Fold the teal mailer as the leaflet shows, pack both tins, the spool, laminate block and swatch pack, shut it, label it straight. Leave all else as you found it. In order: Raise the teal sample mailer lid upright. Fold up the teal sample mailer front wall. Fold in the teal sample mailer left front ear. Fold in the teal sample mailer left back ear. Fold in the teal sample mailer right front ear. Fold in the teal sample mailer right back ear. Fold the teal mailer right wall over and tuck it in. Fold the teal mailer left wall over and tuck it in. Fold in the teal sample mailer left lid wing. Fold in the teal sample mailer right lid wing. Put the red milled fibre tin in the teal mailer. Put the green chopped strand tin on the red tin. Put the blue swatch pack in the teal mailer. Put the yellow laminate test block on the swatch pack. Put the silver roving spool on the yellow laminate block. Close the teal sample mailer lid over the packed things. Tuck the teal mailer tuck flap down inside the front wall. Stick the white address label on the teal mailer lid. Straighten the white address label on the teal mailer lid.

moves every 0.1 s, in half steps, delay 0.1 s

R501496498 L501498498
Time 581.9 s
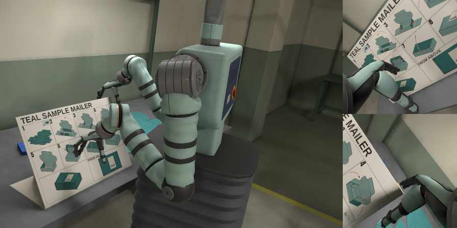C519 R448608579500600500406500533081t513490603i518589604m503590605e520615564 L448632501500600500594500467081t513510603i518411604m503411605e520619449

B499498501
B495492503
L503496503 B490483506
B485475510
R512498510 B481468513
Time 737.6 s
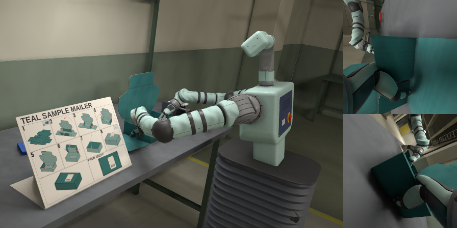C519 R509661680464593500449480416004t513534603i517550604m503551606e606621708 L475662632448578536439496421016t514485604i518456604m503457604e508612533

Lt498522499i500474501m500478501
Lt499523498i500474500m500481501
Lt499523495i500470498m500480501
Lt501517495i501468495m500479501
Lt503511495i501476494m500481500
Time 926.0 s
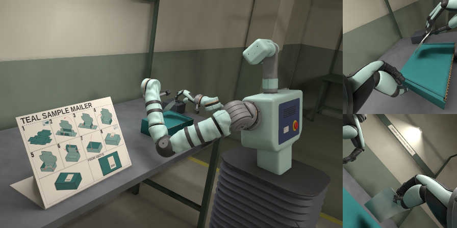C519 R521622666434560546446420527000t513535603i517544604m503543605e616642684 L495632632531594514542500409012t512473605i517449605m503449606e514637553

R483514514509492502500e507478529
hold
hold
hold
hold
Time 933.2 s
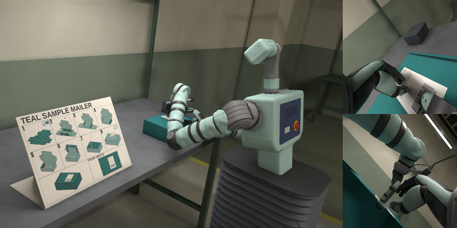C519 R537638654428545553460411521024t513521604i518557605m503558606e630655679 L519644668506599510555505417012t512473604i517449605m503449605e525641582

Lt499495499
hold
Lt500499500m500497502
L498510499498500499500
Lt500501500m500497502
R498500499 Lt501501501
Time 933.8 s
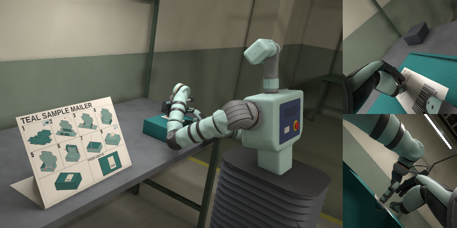C519 R538638654428545553460411522024t513521604i518557605m503558606e630655679 L518644668506599510555505417007t511469603i517449605m504450604e524641582

Lt501502501m500496503
Lt501503501m499495503
hold
Lt501504501
R503494503498500499500 Lt502507501i500498500m499492503
R521472512497498495500 L500510497t502515501i500492500m499485503
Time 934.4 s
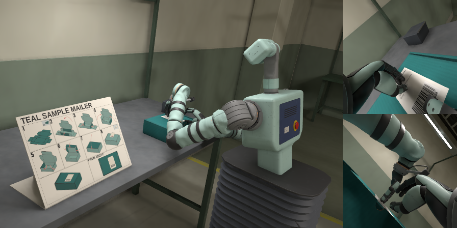C519 R538638655428546552460411522024t513521604i518557605m503558606e630655679 L518644668506599510555505416008t511470604i517448605m503450604e524641582

R539454525492496491500e522490529 L501510496t503523501i500487500m500480503
R543458542486494486500e533484541 L504510495t502531500i500482500m500472502
R537472555480490480500e541482545 Lt502535497i500482500m500468500
R533478560478488476500e542480546 L504510498t501535494i500482500m500462496
R532480561477488475500e541474545 L504510498498502499500t501531491i500484499m501462493
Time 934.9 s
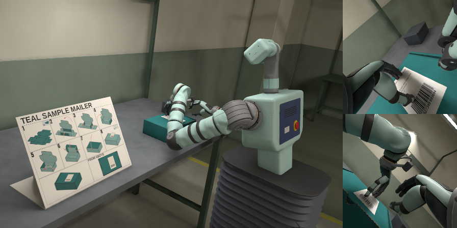C519 R548630666433563539444423530024t513521604i518557605m503558606e639651689 L519644668506599510555505417072t515506603i518424606m503418604e525642582

R533478560477490475500e541468545 L504508495500502500500t501519493m501472492
R535478558478490476500e541460548 L504504495t500497502i500494499m500496499
R535478558477488478500e544450553 Lt500487506m500514505
R531480553478488479500e542448549 L504500498t499486507i500497500m500518507
R521486531486494486500e526464528 L504498498498502499500t497491503i500500501m500510504
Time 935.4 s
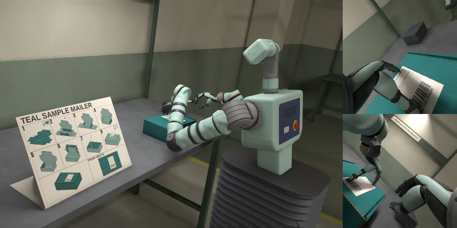C519 R557626682446583516426444537024t513521604i518557605m503558606e651640703 L520645667506599510554506416081t515515602i517413605m504405603e525643581

L504500495t498488504i500506502m500508503
L502502494t498483505i500511503m500510503
L504502495t499480504i500511502m500511502
L504504495
L503506497500502500500t500489502i500502500
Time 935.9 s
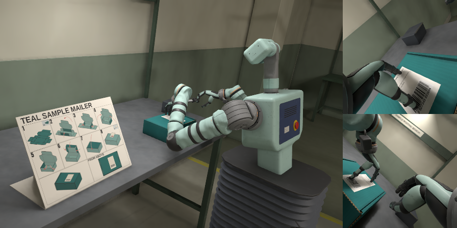C519 R559625683448584514424447538024t513521604i518557605m503558606e652638704 L521644667506599510554505416072t513503605i517425608m504413605e525642581

L501506498t500494501i500496499
L504506498t500503499i500490498m500501500
R500498500 Lt500505499i500490498
L505506497
L507506495500502500500
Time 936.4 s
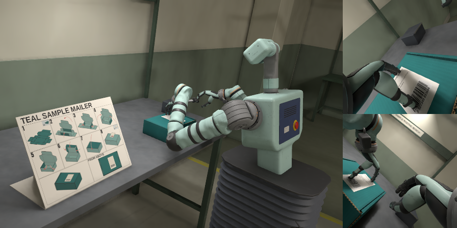C519 R558625683448584514424447538024t513521604i518557605m503558606e652638704 L522644667506599510553506415080t512506605i517414605m503412605e525642581

hold
L504504495
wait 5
R501496496
hold
hold
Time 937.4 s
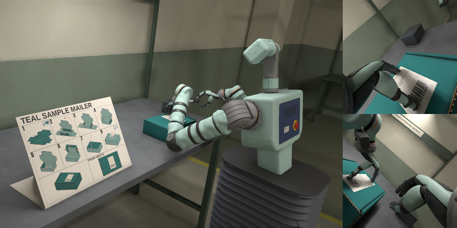C519 R558625683448584514424447538024t513521604i518557605m503558606e652638704 L522644666506599510552505415081t512506605i517414605m502410604e525643580

hold
Rt500494500i500506500m500506500 L504498498m501503501
Rt500489500i500511500m500511500 L504488498t500503500i500499500m501502501
Rt500484500i500516500m500515500 L501474498t500504499i500497499m501500501
Rt500482500i500517500m500517500 L500458494
Rt500483500i500518499m500518499 L497440476
R501498498t500485499i500513499m500517499 L493426455
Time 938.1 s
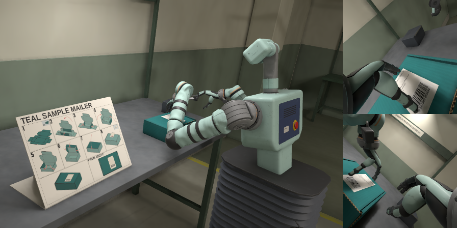C519 R558625683448584514424447538061t513503605i518576606m503576606e652638704 L522638665506599510552505415081t512510603i517411604m503411606e522639582

Rt500489498 L493428431
Rt500494499i500505499 L492440420
L493466447
L498486480
hold
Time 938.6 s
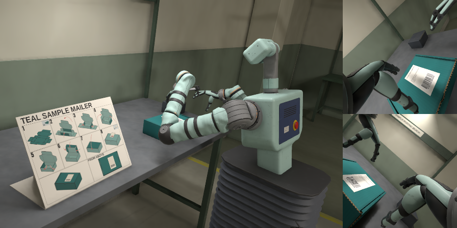C519 R558625683448584514424447538081t513489603i518589604m503590605e652638704 L520624651506599510552506415081t512510603i517411604m504411606e515632574

hold
hold
hold
hold
hold
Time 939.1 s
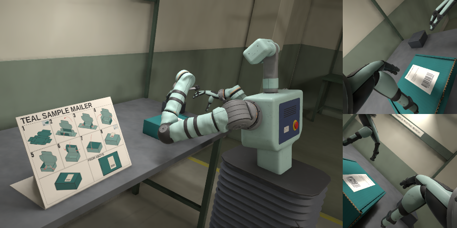C519 R558625683448584514424447538081t513489603i518589604m503590605e652638704 L520624651506599510552505415081t512510603i517411604m504411606e514632574

L501498498
hold
hold
hold
hold
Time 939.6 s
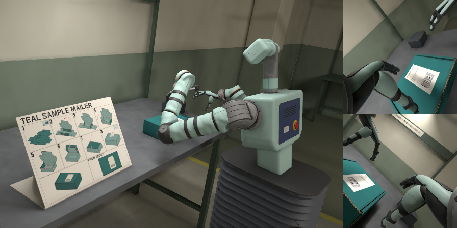C519 R558625683448584514424447538081t513489603i518589604m503590605e652638704 L520624651506599510552505415081t512510603i517411604m504411606e515632574

done
